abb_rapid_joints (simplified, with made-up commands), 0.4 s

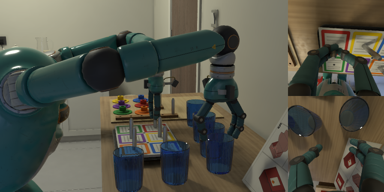R joints 127 82 -83 74 105 -98 6, 586 -388 139, -1 3 -100, 97 25 0, 70, tips 0 -44 145, 12 43 146, -12 43 146. L joints 133 44 -83 96 -75 88 -10, 485 6 80, -1 2 -100, 0 -100 -2, 0, tips 0 9 144, 12 -2 143, -12 -9 145. Torso joints 316. Base. Camera 294 -1209 436, 12 97 -22, 99 -13 -1
T_ROB_R: MoveAbsJ [127.2,82.3,-83.4,74.1,105.0,-97.8,6.1], v10, fine, tool0;
T_ROB_R: g_MoveTo 69.9;
T_ROB_R: Set_thumb [0.0,-44.2,145.0];
T_ROB_R: Set_index [11.5,43.0,146.2];
T_ROB_R: Set_middle [-11.5,42.6,146.4];
T_ROB_L: MoveAbsJ [132.6,44.5,-83.0,96.4,-74.9,88.1,-9.8], v10, fine, tool0;
T_ROB_L: g_MoveTo 0.0;
T_ROB_L: Set_thumb [0.0,8.6,143.9];
T_ROB_L: Set_index [11.5,-1.6,143.4];
T_ROB_L: Set_middle [-11.5,-9.4,145.1];
Set_torso [316.4];
Set_base [0.0,0.0,0.0];

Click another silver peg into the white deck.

T_ROB_R: MoveAbsJ [127.2,82.2,-83.4,73.9,105.0,-97.8,6.0], v10, fine, tool0;
T_ROB_R: Set_thumb [0.0,-43.9,145.0];
T_ROB_R: Set_index [11.5,43.4,146.2];
T_ROB_R: Set_middle [-11.5,43.1,147.1];
T_ROB_L: MoveAbsJ [131.9,44.5,-83.4,96.9,-75.5,87.5,-9.5], v20, fine, tool0;
T_ROB_L: g_MoveTo 0.2;
T_ROB_L: Set_thumb [0.0,0.9,140.7];
T_ROB_L: Set_index [11.5,0.2,142.7];
T_ROB_L: Set_middle [-11.5,-2.2,142.9];
